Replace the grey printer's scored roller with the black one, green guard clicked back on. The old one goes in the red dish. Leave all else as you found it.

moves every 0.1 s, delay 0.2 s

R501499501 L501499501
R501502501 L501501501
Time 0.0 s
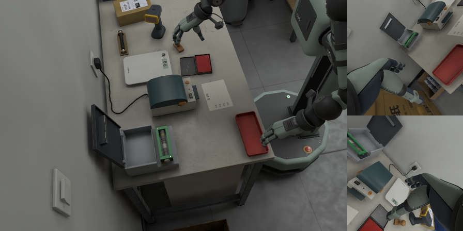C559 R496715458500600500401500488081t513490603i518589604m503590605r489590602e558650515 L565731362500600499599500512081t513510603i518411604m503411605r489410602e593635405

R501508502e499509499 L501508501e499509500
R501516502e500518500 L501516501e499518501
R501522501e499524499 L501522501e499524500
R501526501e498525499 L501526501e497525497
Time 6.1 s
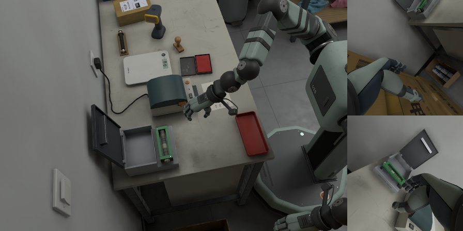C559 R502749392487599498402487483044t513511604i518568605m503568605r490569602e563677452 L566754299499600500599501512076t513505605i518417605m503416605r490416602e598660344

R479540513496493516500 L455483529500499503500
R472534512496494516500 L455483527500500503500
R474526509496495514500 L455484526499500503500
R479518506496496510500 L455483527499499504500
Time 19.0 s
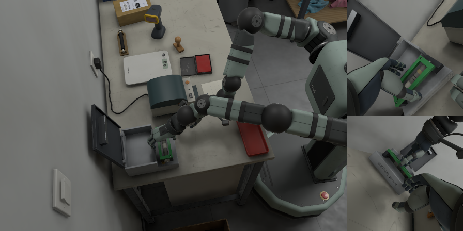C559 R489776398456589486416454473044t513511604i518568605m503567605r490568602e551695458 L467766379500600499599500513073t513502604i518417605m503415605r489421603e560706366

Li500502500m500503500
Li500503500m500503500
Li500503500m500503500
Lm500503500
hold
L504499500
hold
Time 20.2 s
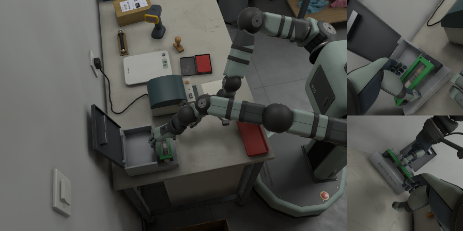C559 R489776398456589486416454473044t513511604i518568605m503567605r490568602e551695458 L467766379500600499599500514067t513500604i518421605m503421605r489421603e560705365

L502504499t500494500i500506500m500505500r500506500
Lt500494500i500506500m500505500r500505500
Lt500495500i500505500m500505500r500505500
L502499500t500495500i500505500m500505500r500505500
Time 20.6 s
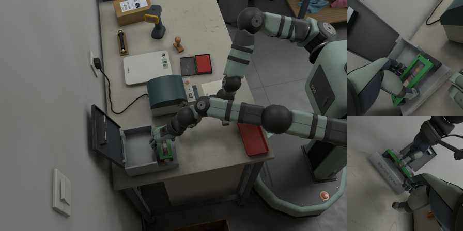C559 R489776398456589486416454473044t513511604i518568605m503567605r490568602e551695458 L467768379501600500599499514053t513493604i518428605m503427605r489427602e560707365

R501499500 Lt499496500i499500500m500505500r500505500
Lt499501500m500502500r500505500
Lt500491499i500505499m500502499r500503500
Lt501481497i500511499m500505499
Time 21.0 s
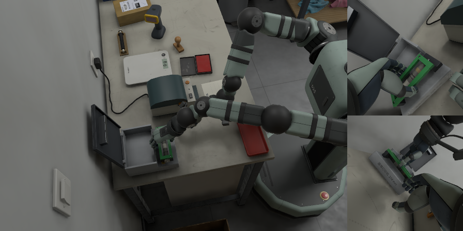C559 R489776398456589486416454473044t513511604i518568605m503567605r490568602e551695458 L467768379501600500599499514045t513488604i517431605m503431605r489432602e560707365

Lt502473494i500515498m500507498r500503500
Lm500508498r500504500
Lt502474494i500516498m500509498
hold
L502496499
L502494499
L503491500
L503490500
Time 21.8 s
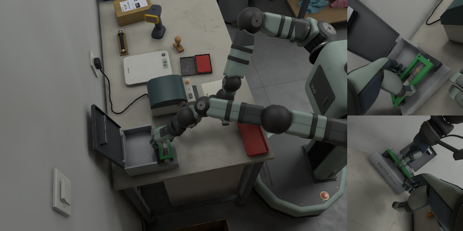C559 R489776398456589486416454473044t513511604i518568605m503567605r490568602e551695458 L467767379501600500599499513043t513487604i518432605m503432605r489432602e560707366

L503490500
L502490499
L502491499
L502493500
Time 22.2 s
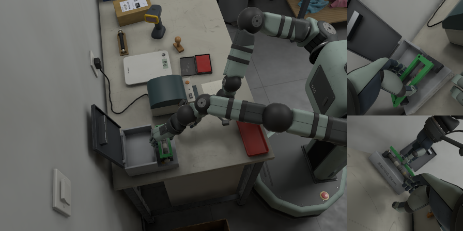C559 R489776398456589486416454473044t513511604i518568605m503567605r490568602e551695458 L467763379501600500599499514043t513487604i518432605m503432605r489433602e560705366

hold
hold
L502499499
hold
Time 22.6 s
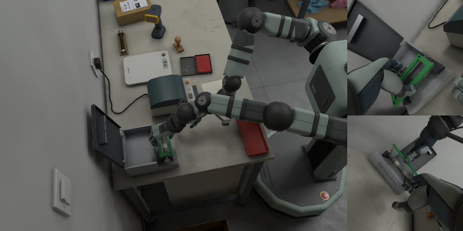C559 R489776398456589486416454473044t513511604i518568605m503567605r490568602e551695458 L467761379501600500599499514043t513487604i518432605m503432605r489433602e561704366

R501498500 L503498499
R501490499 L504490495t501476494i499514498m501507499r501504499
R499480497500501499500 L506481488t501477495
R492472489501502496500 L511475475i499513498
R484469481503503492500 L515474464t501478495
R477474472504504490500 L516476455r500503500
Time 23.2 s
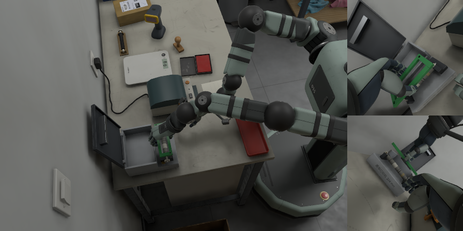C559 R487769396458590487414456474044t513511604i518568605m503567605r490568602e553691457 L469755374501600500599499514043t514487604i517432605m504432605r490433602e562698361

R472482467504504490500 L516480454
R472493469503503491500 L515484457500500500500t500479496i500512499m500506499e512487466
R474500473502503492500 L514486461
R477503477501503493500 L512488467
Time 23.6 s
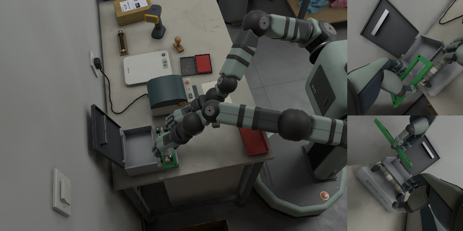C559 R476762384471595493407470477044t513511604i518568605m503567605r490568602e554695443 L474747355500600500599499514043t514487604i517432605m503432605r489433602e568687345

R482504481501503494500 L510489472
R489503488 L508493481
R496500496 L505496492
R499498502500500500500
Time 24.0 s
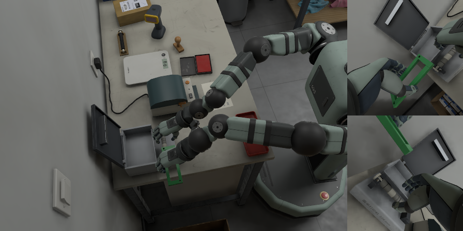C559 R469764375480598496404480480044t513511604i518568605m503567605r490568602e555708427 L478743343501600500599499514043t514488605i517432605m503432605r489433602e572684337

R501498503500500500500
hold
R502499501
hold
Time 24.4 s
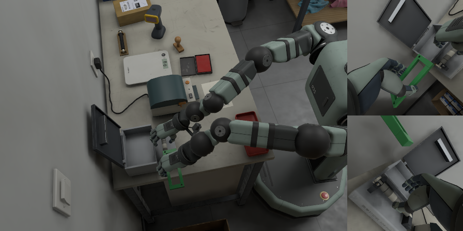C559 R468764375480598496404480480044t513511604i518568605m503567605r490568602e555709426 L478743342501600500599499514043t514488605i517432605m503432605r489433602e572684336

hold
hold
R502499504 L501499503
R503498504 L500499503
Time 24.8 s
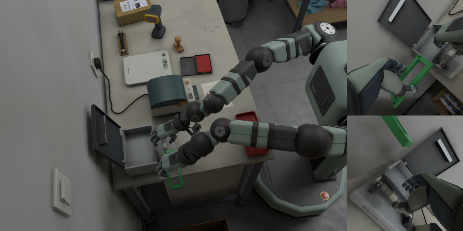C559 R468764375480598496404479480044t513511604i518568605m503567605r490568602e555709426 L478743342501600500599499514043t514488605i517432605m503432605r489433602e572684336

hold
R502499503 Lt499479495
hold
Rt500501500 L502499501
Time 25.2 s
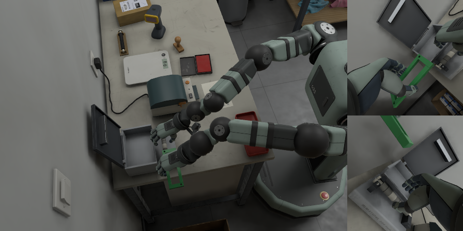C559 R468764376480598496404479480044t513511604i518568605m503567605r490568602e555708427 L478743343501600500599499514043t513487604i517432605m503432605r489433602e572684337

R502502502t500504500i500496500m500497500r500496500
R502505503t500505500i500495500m500496500r500495500
R502509503t500505500m500496500r500495500
R502511503499501500500t500504500i500496500m500496500r500495500
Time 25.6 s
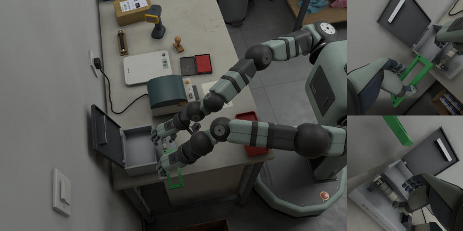C559 R468765376480598496404479480037t513514604i518564605m503564605r490564602e555708427 L478743343501600500599499514043t513487604i517432605m503432605r489433602e572684337

R503512503t500504500i500496500m500496500r500495500
R502509502i500496500m500496500r500495500
R502505501t500503500i500496500m500496500r500495500
R502502501t500504500i500497500m500496500r500495500
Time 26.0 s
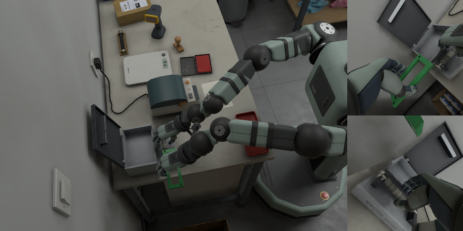C559 R468770377480598495404479481028t513519604i518559605m503559605r490558602e554710428 L478743343501600500599499514043t513487604i517432605m503432605r489433602e572684337

Ri500496500m500496500r500495500
Rt500504500m500496500r500495500
Rt500504500i500496500m500496500r500495500
Rt500504500i500497500m500496500r500499500
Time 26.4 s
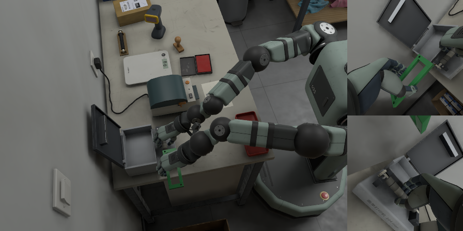C559 R469770376480598495404479481021t513522604i518555605m503555605r490553602e554711428 L478743343501600500599499514043t513487604i517432605m503432605r489433602e572684337

Rt500504500i500496500m500495500
Rt499500500i500500501m500500501r500499499
Rt500505498i500498499m500499499r500498499
Rt501510497i500495498m500497498
Rt501513496i500493497m500495497
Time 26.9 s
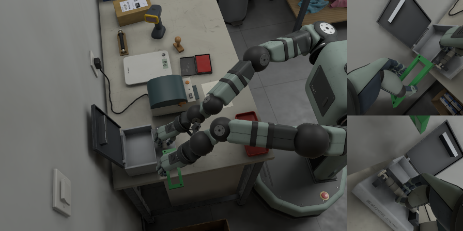C559 R468770377480598495404479481014t513526604i518553605m503553605r490552602e554710428 L478743343501600500599499514043t513487604i517432605m503432605r489433602e572684337

Rr500497499
Ri499493498
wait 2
R503488502
R506479503
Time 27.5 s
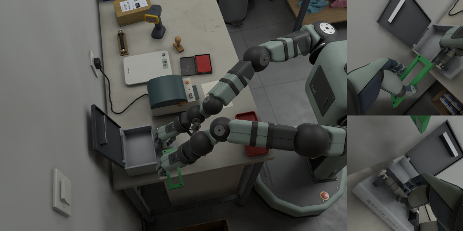C559 R468770376480598495404479481014t513526604i517552605m503552605r489552602e554711428 L478743343501600500599499514043t513487604i517432605m503432605r489433602e572684337

R521480506
R537488509e497470526
R548494510e499471529
R553499511500500499500e503473523
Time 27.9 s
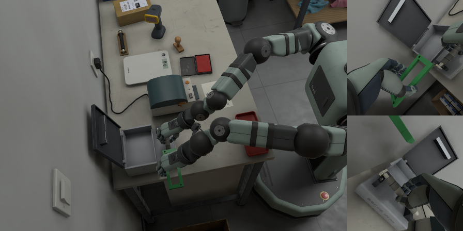C559 R479764378479598495404479481013t513526604i517552605m503552604r489551602e554700435 L478743343501600500599499514043t513487604i517432605m503432605r489433602e572684337

R556504511501500497500e506476516
R557506511501500495500
R556506511501500495500
R555507511501500495500
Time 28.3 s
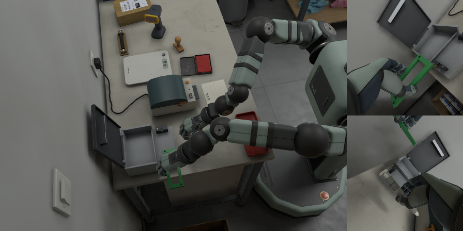C559 R499765382482598496404482480013t513526604i517552605m503552604r489551602e556689443 L478743343501600500599499514043t513487604i517432605m503432605r489433602e572684337

R556508511502499494500
R556508511502499494500
R556508511501500495500
R555509510501500495500
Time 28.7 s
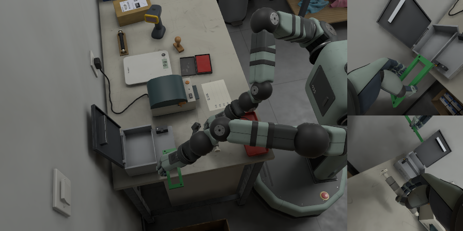C559 R525769386490600498403490479013t513526604i517552605m503552604r489551602e560683445 L478743343501600500599499514043t513487604i517432605m503432605r489433602e572684337

R555510510502500494500e506496491
R554509510502500494500e507498488
R546508509501500496500
R535507507501500497500
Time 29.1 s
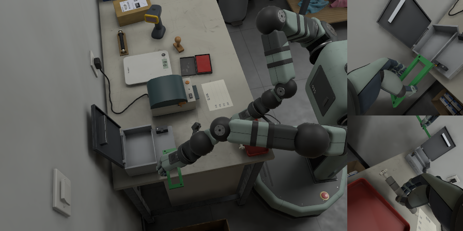C559 R548773390498600500402498479013t513526604i517552605m503552604r489551602e563681440 L478743343501600500599499514043t513487604i517432605m503432605r489433602e572684337

R521504504
Rt499512496m501497499r500499500
hold
hold
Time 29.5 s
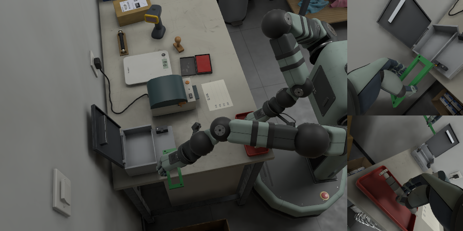C559 R555775391499600500402499479013t513526604i517552605m503552605r489551602e566680436 L478743343501600500599499514043t513487604i517432605m503432605r489433602e572684337

hold
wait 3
R501500500
hold
hold
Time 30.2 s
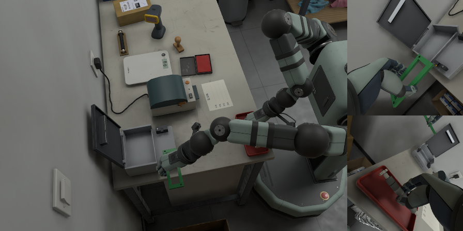C559 R555775391500600501402500479013t513526604i517552605m504552605r489551602e566680436 L478743343501600500599499514043t513487604i517432605m503432605r489433602e572684337

hold
R501504500501498500500 Lt501479496
R501509500503497500500
R500512500
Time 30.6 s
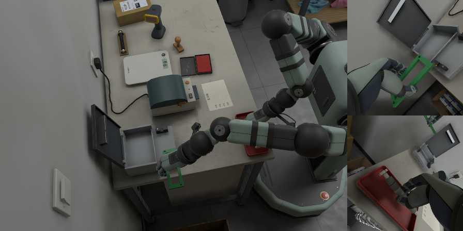C559 R555775391500600501402500478013t513526604i517552605m504552605r489551602e565680436 L478743343501600500599499514043t513487604i517432605m503432605r489433602e572684337

R500511500
R501511501
R502510501
R502506501
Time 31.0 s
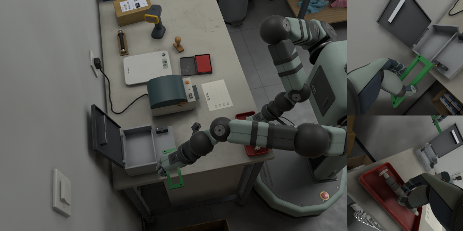C559 R555781391500600503403501476013t513526604i517552605m504552605r489551602e564683433 L478743343501600500599499514043t513488604i517432605m503432605r489433602e572684337

R501502501
hold
hold
Rt499509497i500494498m500497499
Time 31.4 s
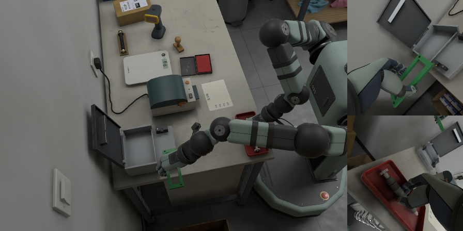C559 R555782391500600503403501476014t513526604i517552605m504552605r489551602e564685432 L478743343501600500599499514043t513488604i517432605m503432605r489433602e572684337

R501498501t500503500i500498500m500499500r500499500
Rt500499500i500501500m500501500r500501500
R501498501
R501498501i500501500m500501500r500501500
R501498501t500500499i500501500m500501500r500502500
Rt500497500i500503500m500503500r500504500
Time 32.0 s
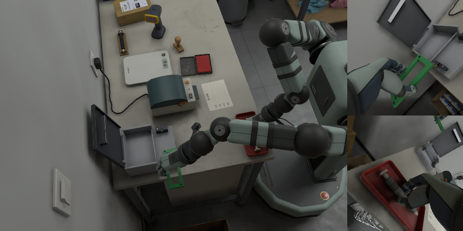C559 R555782391500600503403501476017t513524604i517554605m504554605r489552602e564684432 L478743343501600500599499514043t513488604i517432605m503432605r489433602e572684337

Rt500494500i500505500m500506500r500507500
Rr500507500
Rr500504500
R501498501i500502500
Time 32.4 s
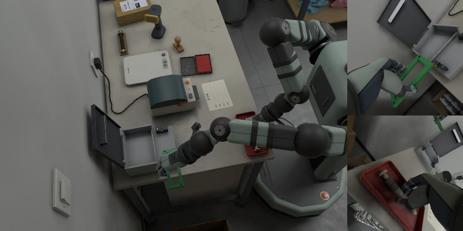C559 R555782391500600503403501476026t513520604i517558605m504559605r489559602e564684432 L478743343501600500599499514043t513488604i517432605m503432605r489433602e572684337

R501490502t500496500i500505500m500504500r500504500
R499481505t500493500i500508500m500508500r500507500
R492477519t500492500i500508500m500508500r500508500
R486478534500501500500e491488546
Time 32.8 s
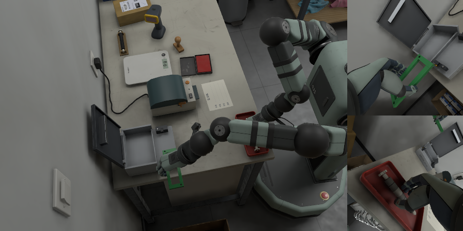C559 R555779391500600503403501476032t513517604i517562605m504562605r489562602e565681435 L478743343501600500599499514043t513488604i517432605m503432605r489433602e572684337

R481482544500505499500
R479486547500509498500
R479489548500511498500
R479489548500512498500
